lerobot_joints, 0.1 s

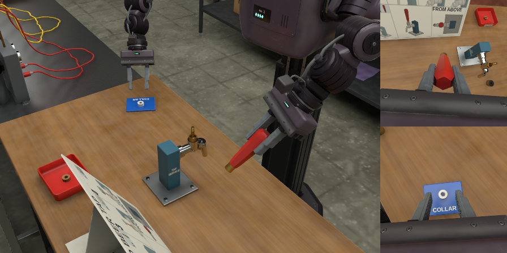R joints 95 108 -120 122 -39 8 -127, 375 -340 72, 40 44 -80, 74 -67 0, 43. L joints 131 75 -123 114 -53 12 112, 537 258 267, 47 -39 -79, -42 -89 19, 30. Torso joints 743. Base. Camera 1105 616 812, -57 -55 -61, -70 71 0
{"right_j1.pos": 94.8, "right_j2.pos": 107.6, "right_j3.pos": -119.8, "right_j4.pos": 121.9, "right_j5.pos": -39.5, "right_j6.pos": 8.1, "right_j7.pos": -127.3, "right_grip.pos": 39, "left_j1.pos": 130.7, "left_j2.pos": 74.7, "left_j3.pos": -123.4, "left_j4.pos": 113.7, "left_j5.pos": -53.0, "left_j6.pos": 11.6, "left_j7.pos": 112.0, "left_grip.pos": 27, "t1.pos": 743.0, "forward.pos": 0.0, "left.pos": 0.0, "turn_left.pos": 0.0}

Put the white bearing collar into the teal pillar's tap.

{"right_j1.pos": 93.0, "right_j2.pos": 103.2, "right_j3.pos": -124.0, "right_j4.pos": 119.9, "right_j5.pos": -33.1, "right_j6.pos": 6.5, "right_j7.pos": -126.9, "right_grip.pos": 34, "left_j1.pos": 130.7, "left_j2.pos": 74.7, "left_j3.pos": -123.4, "left_j4.pos": 113.7, "left_j5.pos": -52.9, "left_j6.pos": 11.6, "left_j7.pos": 112.0, "left_grip.pos": 0, "t1.pos": 743.0, "forward.pos": 0.0, "left.pos": 0.0, "turn_left.pos": 0.0}
